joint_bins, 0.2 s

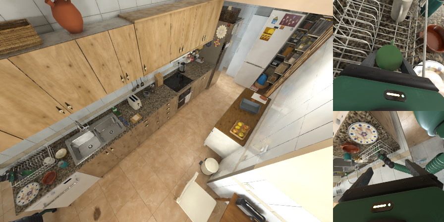R joints 104 53 133 144 -3 29 142, 327 -4 381, 31 78 -55, -92 39 4, 110. L joints 64 67 61 103 75 -31 55, 621 359 77, 57 2 -82, 4 -100 0, 70. Torso joints 742. Base. Camera 1775 -1019 1690, 41 45 -80, 73 -68 0

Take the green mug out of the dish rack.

128 128 128 128 128 128 128 255 128 128 128 128 129 128 128 139 128 128 128 128
